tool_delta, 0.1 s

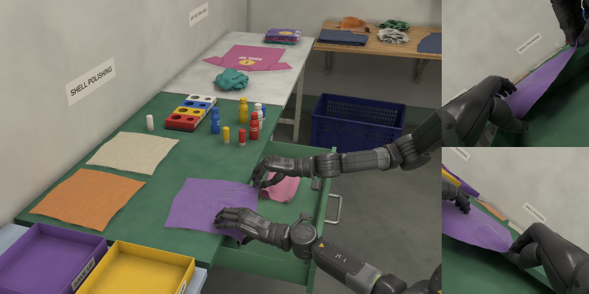R 101 750 1077, -63 77 13, -75 -64 16, 0, tips 15 36 125, 21 48 125, 4 47 125, -13 47 122, -27 49 109. L 19 792 913, -64 69 34, 61 73 -32, 74, tips 15 -2 125, 21 -91 125, 4 -91 125, -12 -91 121, -27 -87 109. Base. Camera 1553, -1 50 87, 100 1 0

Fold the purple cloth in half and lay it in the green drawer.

R500500500500500500500t501514496i499493497m500496498r500500500l500500500 L502507494501500500482t500490500i500511500m500511500r500512500l500509500
